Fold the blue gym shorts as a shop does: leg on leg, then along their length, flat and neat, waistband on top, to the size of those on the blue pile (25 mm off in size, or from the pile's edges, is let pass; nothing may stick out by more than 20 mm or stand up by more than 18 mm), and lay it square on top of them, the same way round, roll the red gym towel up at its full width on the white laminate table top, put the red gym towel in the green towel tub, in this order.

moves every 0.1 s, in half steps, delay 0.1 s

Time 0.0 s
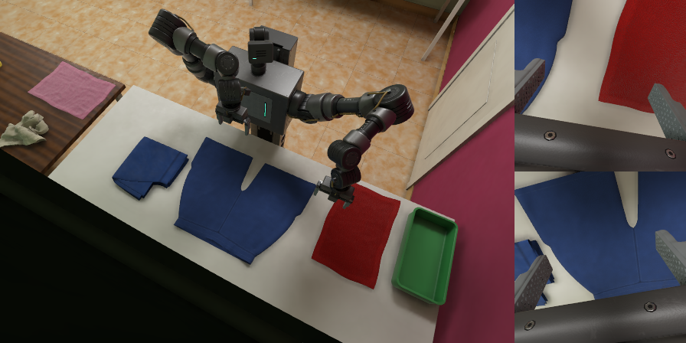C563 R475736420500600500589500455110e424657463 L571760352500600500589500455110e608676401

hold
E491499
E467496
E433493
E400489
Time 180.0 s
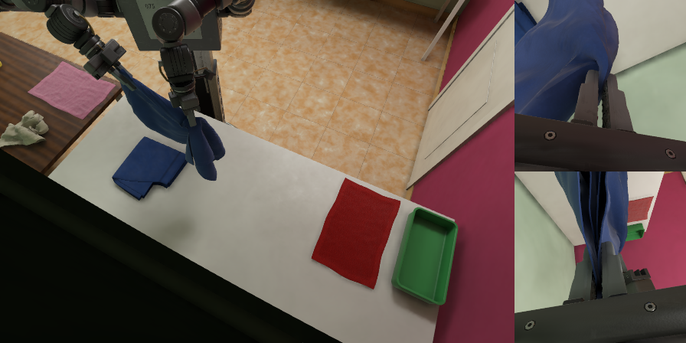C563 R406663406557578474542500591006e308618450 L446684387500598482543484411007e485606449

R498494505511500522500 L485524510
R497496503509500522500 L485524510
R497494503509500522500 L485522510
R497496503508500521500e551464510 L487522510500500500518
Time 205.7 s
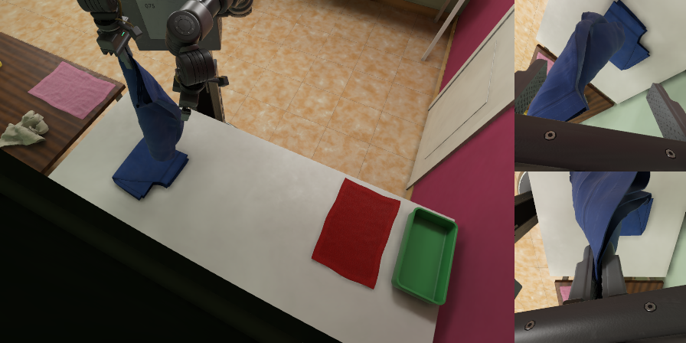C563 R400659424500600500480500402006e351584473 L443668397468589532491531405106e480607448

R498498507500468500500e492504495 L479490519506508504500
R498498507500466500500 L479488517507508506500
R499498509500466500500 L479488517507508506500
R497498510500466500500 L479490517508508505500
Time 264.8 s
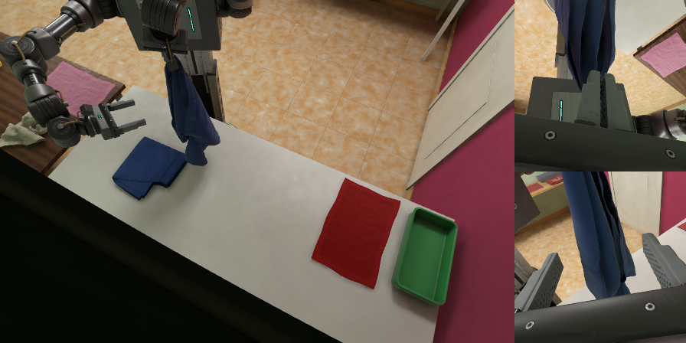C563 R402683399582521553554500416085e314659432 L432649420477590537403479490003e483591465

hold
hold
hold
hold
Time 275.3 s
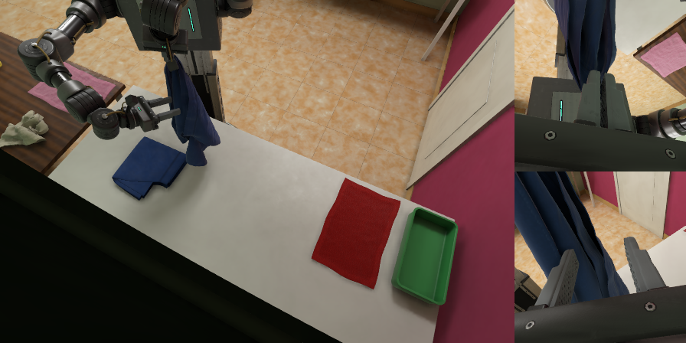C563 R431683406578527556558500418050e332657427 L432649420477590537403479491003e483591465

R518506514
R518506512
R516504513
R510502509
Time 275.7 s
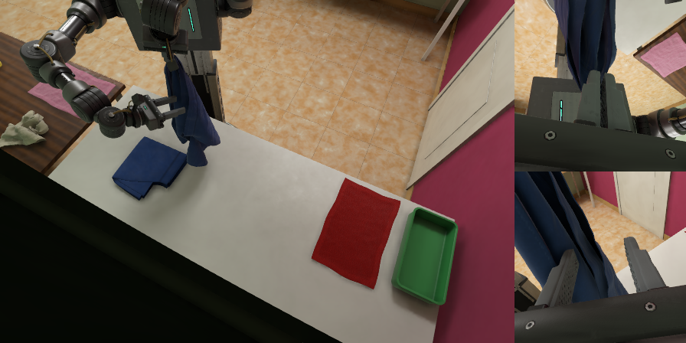C563 R435685408578527556558500419050e333658427 L432649420477590537403479490003e483591465

hold
hold
hold
hold
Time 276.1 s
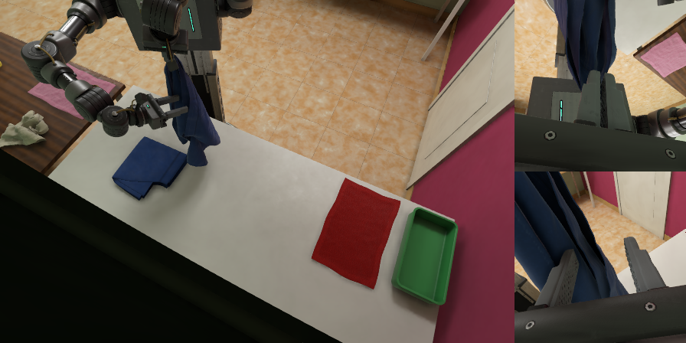C563 R436685409578527556558500419050e333658427 L432649420477590537403479490003e483591465

hold
hold
hold
hold
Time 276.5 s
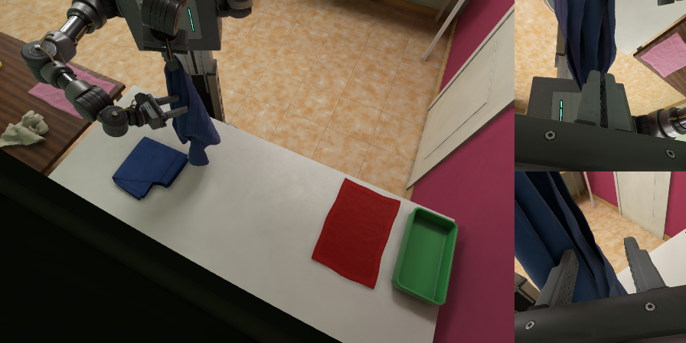C563 R436685409578527556558500419050e333658426 L432649420477590537403479490003e483591465

hold
hold
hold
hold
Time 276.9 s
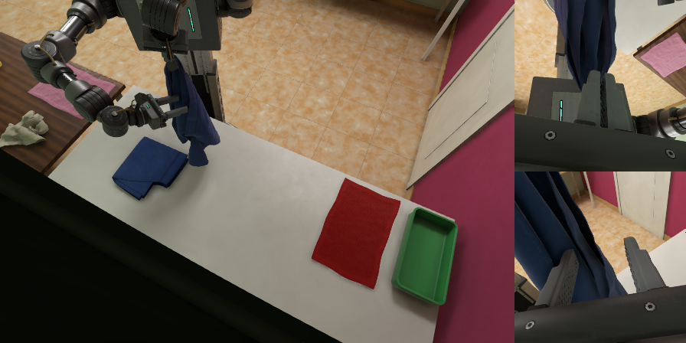C563 R436685409578527556558500419050e333658427 L432649420477590537403479490003e483591465

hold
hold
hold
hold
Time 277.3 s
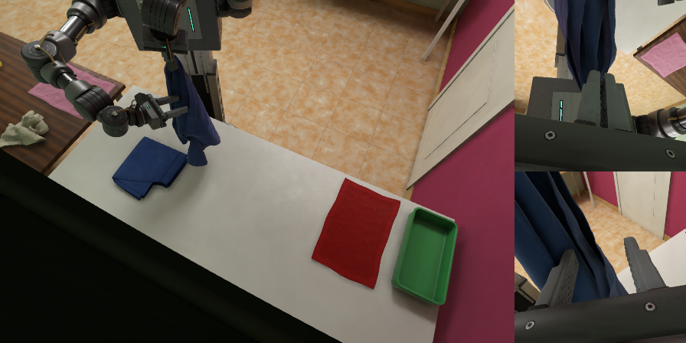C563 R436685409578527556558500419050e333658427 L432649420477590537403479490003e483591465

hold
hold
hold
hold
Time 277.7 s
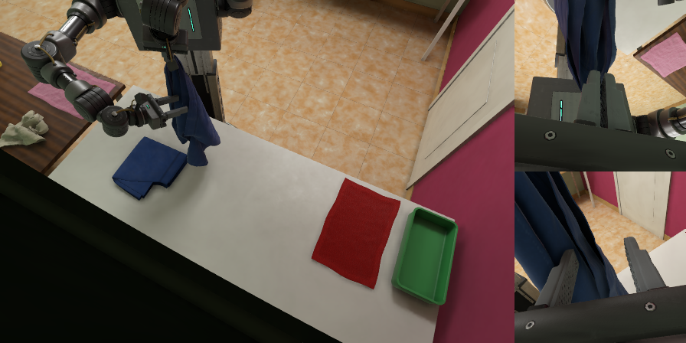C563 R436685409578527556558500419050e333658427 L432649420477590537403479490003e483591465

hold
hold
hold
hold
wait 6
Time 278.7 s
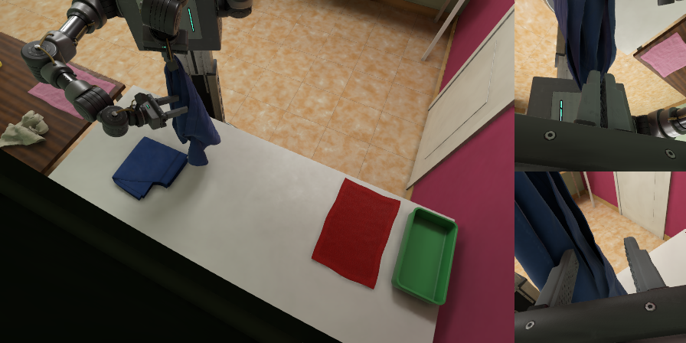C563 R436685409578527556558500419050e333658426 L432649420477590537403479490003e483591465

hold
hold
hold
R502502506498502501500
R504502509
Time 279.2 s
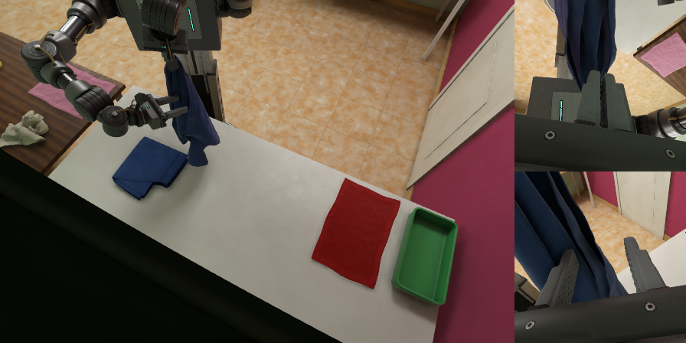C563 R436685409579528555558500418050e333658427 L432649420477590537403479490003e483591465

R506502510
R510502509
R512504508
R512504508
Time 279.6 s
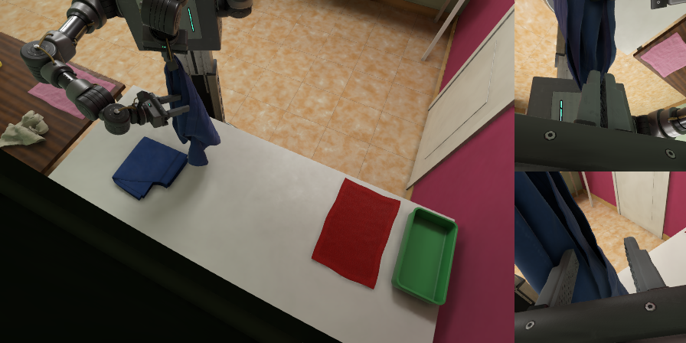C563 R437686411579528555557499418050e333658427 L432649420477590537403479491003e483591465

R512504508
R513504510
R511504511
R510504509
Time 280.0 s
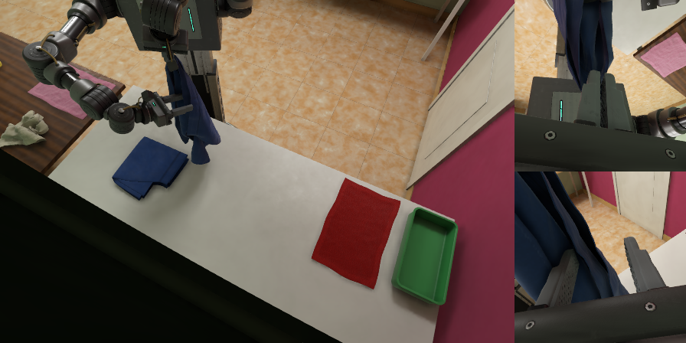C563 R440687413579528555557499418049e334659426 L432649420477590537403479490003e483591465

hold
hold
hold
hold
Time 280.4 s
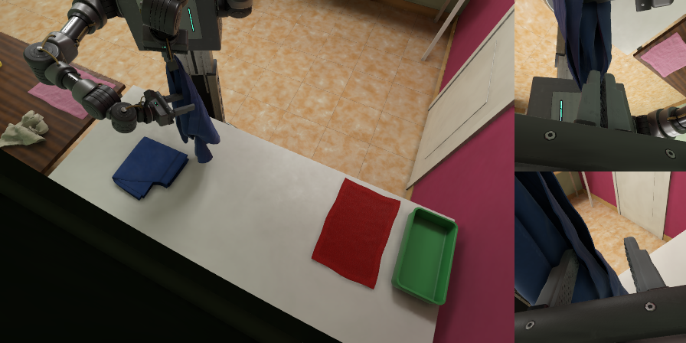C563 R441687413579528555557499418049e334659426 L432649420477590537403479491003e483591465

hold
R501500502
hold
hold
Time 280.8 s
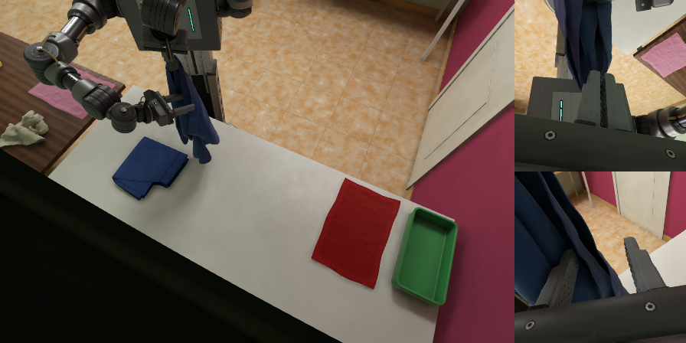C563 R441687413579528555557499418049e334659426 L432649420477590537403479490003e483591465

hold
hold
hold
hold
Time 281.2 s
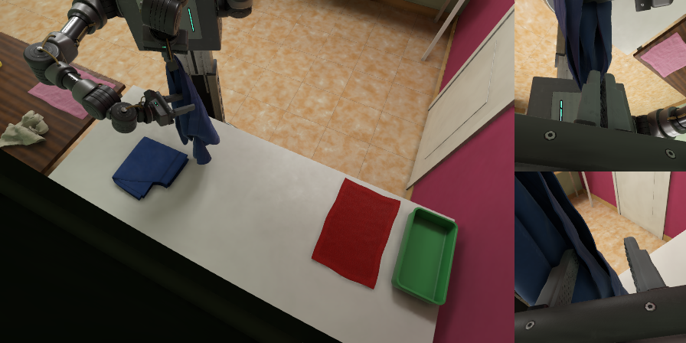C563 R441687413579528555557499418049e335659426 L432649420477590537403479490003e483591465

hold
hold
hold
hold
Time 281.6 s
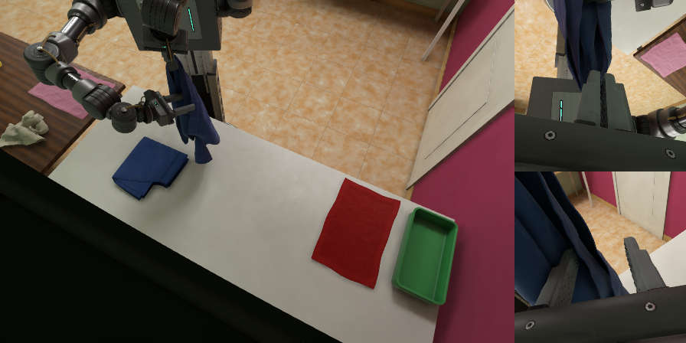C563 R441687413579528555557499418049e335659426 L432649420477590537403479490003e483591465

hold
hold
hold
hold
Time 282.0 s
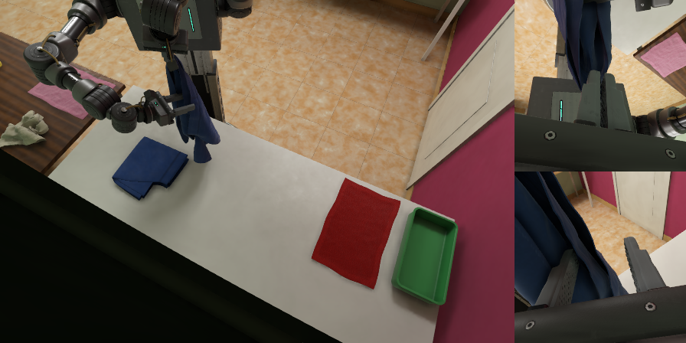C563 R441687413579528555557499418049e335659426 L432649420477590537403479490003e483591465

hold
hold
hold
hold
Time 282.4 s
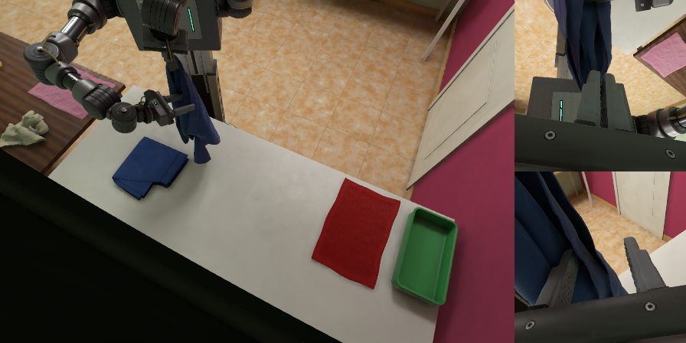C563 R441687413579528555557499418049e335659426 L432649420477590537403479490003e483591465

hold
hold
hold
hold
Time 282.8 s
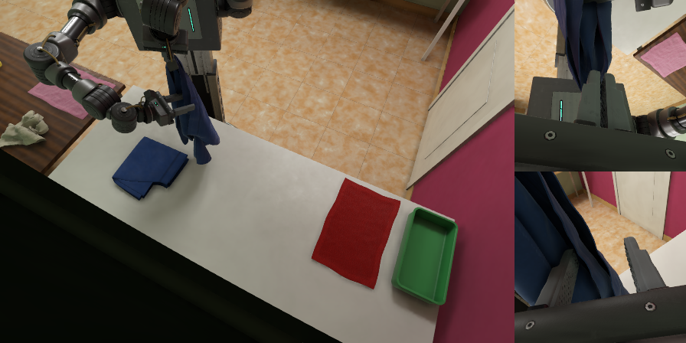C563 R441687413579528555557499418049e335659426 L432649420477590537403479490003e483591465

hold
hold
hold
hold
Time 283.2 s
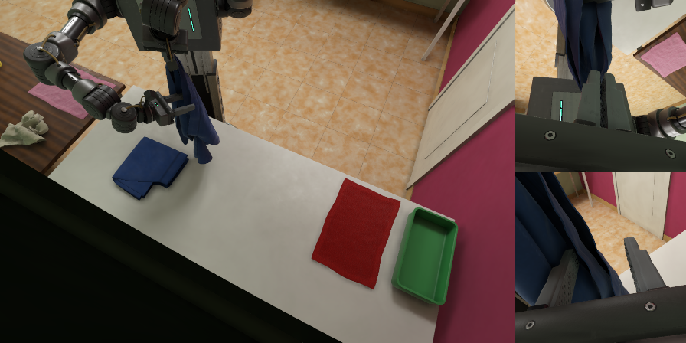C563 R441687413579528555557499418049e335659426 L432649420477590537403479490003e483591465

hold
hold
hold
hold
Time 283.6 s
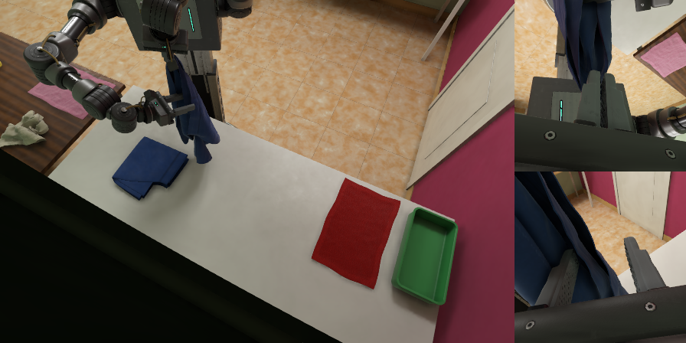C563 R441687413579528555557499418049e335659426 L432649420477590537403479490003e483591465

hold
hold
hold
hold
